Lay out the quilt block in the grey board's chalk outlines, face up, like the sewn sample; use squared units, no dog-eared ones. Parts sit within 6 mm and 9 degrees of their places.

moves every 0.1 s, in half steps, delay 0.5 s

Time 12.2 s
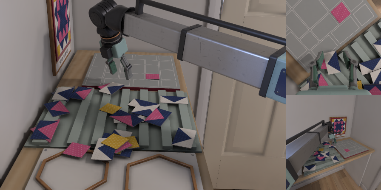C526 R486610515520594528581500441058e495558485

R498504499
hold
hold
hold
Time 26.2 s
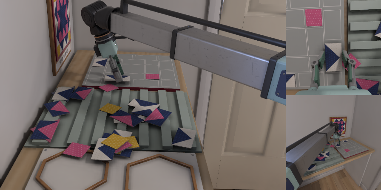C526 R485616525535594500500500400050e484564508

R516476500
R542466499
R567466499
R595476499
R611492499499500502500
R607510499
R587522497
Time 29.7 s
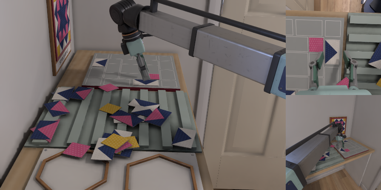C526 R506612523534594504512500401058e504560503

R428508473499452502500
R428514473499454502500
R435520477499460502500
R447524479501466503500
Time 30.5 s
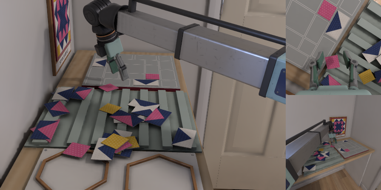C526 R483611514526595520559500419058e488559487

R498504499
hold
hold
hold
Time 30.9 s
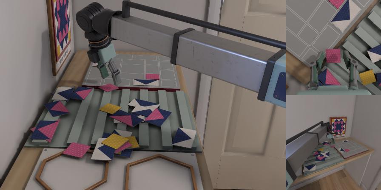C526 R479614512523595522567501426058e486561485

hold
R500508500500502500500
R501516503498502499500
R501522503
R501522503
R500516500
R500512500
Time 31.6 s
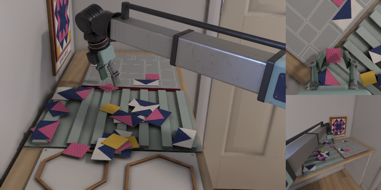C526 R478615512523595523568501427058e485562484

hold
hold
hold
hold
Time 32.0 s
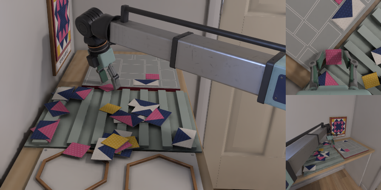C526 R478618512523595522568500426058e485565485

R500500500500500500489
hold
hold
hold
hold
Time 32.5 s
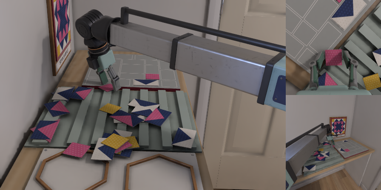C526 R478619512523595522568500426058e485566485

R500500500500500500496
hold
hold
R503488506500504500500
R511474518500506500500
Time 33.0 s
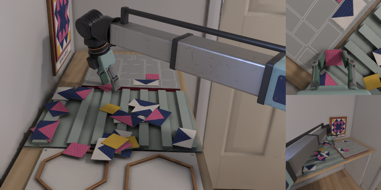C526 R478619512523595522568500426050e485566485

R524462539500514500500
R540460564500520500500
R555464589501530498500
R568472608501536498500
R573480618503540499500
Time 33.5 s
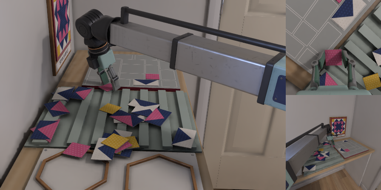C526 R478618513523595522567500426050e485566485

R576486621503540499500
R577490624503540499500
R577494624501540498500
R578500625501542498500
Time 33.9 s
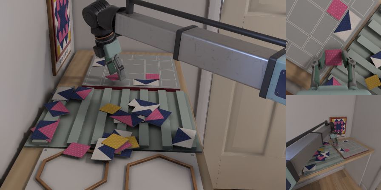C526 R486612525527595518556500417050e490560499

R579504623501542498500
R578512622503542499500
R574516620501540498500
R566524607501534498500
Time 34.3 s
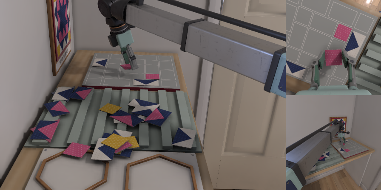C526 R496610543530594514538501408050e496558514

R554526588501528498500
R536526557500518500500
R522520533502512501500
R510514515
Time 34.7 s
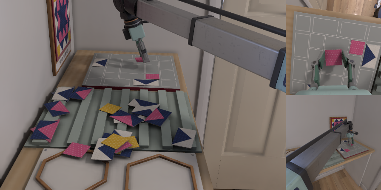C526 R510611565533594506513501401050e506559542

hold
R501504503
hold
hold
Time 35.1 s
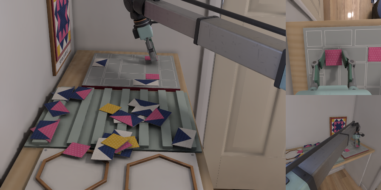C526 R517615577534594501500501400050e512563555

hold
hold
R498508499
R497514501499498497500
R497518501
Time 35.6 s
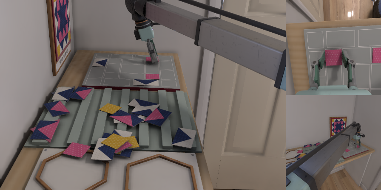C526 R518616578534594502499502400050e512564556

R499514502498498499510
R500508500500500500508
hold
R500502500500500500500
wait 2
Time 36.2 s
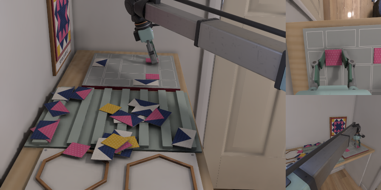C526 R517618578535594502500502400050e512566556

hold
R501488489500498500500
R504478477500494500500
R506468448500486500500
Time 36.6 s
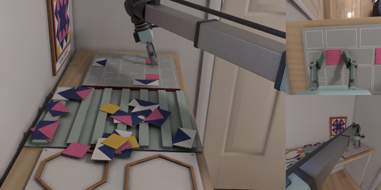C526 R517619578534594501500502400058e512566556

R510468423500478500500
R514470395500470500500
R516474375500466500500
R518478363500462500500
R520484360500462500500
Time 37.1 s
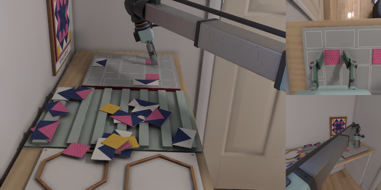C526 R518616575534594502503501400058e512564553

R520488360498462499500
R518490359498462499500
R518492359498460499500
R519492357500460500500
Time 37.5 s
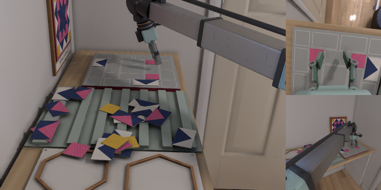C526 R520612557533594508520502402058e516560532

R519494357500460500500
R519496357498462499500
R518498359498462499500
R518500359498462499500
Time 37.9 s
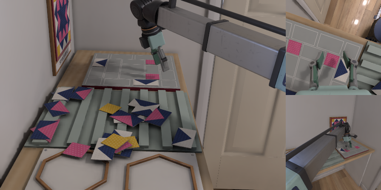C526 R523610537532594514538501408058e521559513

R518502359500460500500
R519502357498460499500
R519502357497460501500
R518504359497460501500
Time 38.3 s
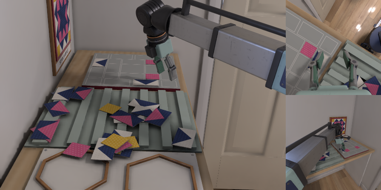C526 R527609511527594521560501420058e529558481

R518506359499462502500
R518508359500462500500
R519510357500462500500
R519512361498462499500
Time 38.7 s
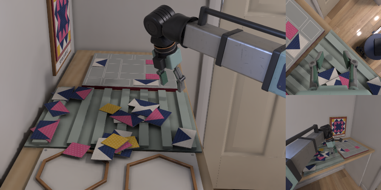C526 R530609488522594527576500435058e536559457

R517516376498466499500
R514518398498472499500
R508518429498480499500
R504516456
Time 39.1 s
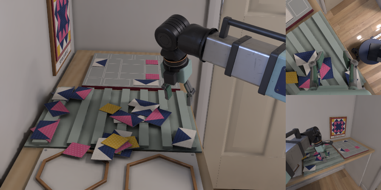C526 R533610465516594531588500453058e545560434

R503512479499494502500
R500508491
hold
hold
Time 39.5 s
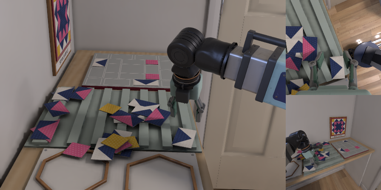C526 R536613447511594533595500469058e552562417

hold
hold
hold
R499508497
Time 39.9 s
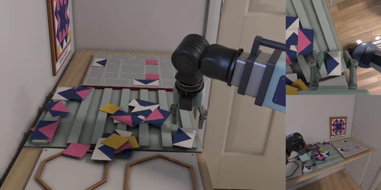C526 R536615445510594533596500471058e553563415

R498516496
R498522495
R498522496
R499518497
R498512499
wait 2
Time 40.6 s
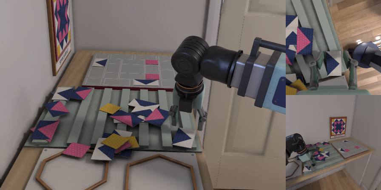C526 R536617444510594533596500471058e553565414

hold
R502500501500500500489
hold
hold
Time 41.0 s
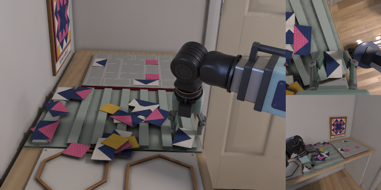C526 R536619444510594533596500471058e553567414

R500500500
hold
R500500500500500500496
hold
hold
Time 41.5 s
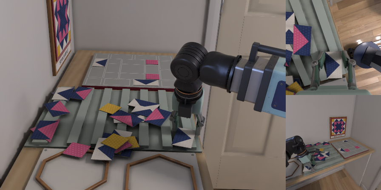C526 R536619444510594533596500471050e553567414

R500488509
R499478522500498500500
R497468549500496500500
R496466576500494500500
R494470604500492500500
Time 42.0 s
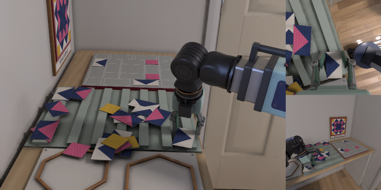C526 R536619444510594533596500471050e553567414

R494474623500490500500
R495480635501490498500
R494484639501490498500
R492488643503490499500
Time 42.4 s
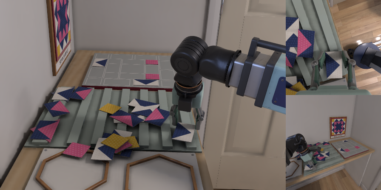C526 R536616448509594533596500472050e553565416

R492490643502488501500
R494492644502488501500
R495496642500490500500
R495498642501490498500
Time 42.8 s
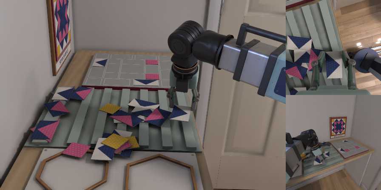C526 R535611470508594533598500478050e550560437

R495500642501490498500
R495502642501490498500
R495504642502490501500
R492508643502488501500
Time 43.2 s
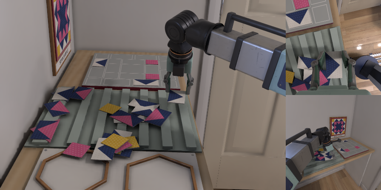C526 R533610493505594533599500484050e548559457

R493510641502488501500
R495514642501488498500
R495516638501490498500
R494520623500492500500
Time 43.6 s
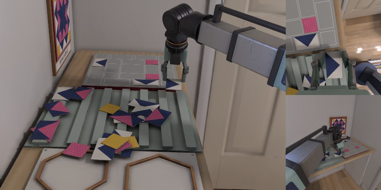C526 R532610516504594534599499489050e546559478

R496522601500494500500
R497522570500494500500
R500518541
R501512519
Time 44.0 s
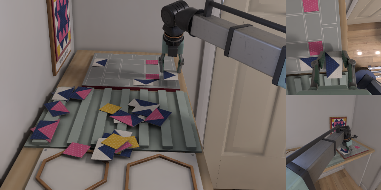C526 R531612536502594534600499495050e545560494

R499508506
hold
hold
hold
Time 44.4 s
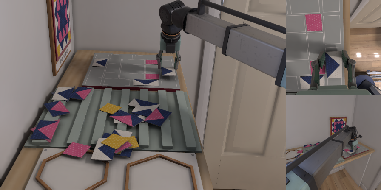C526 R530616553501594534600499499050e543563513

hold
hold
R500506500501502503500
R500510500502504504500
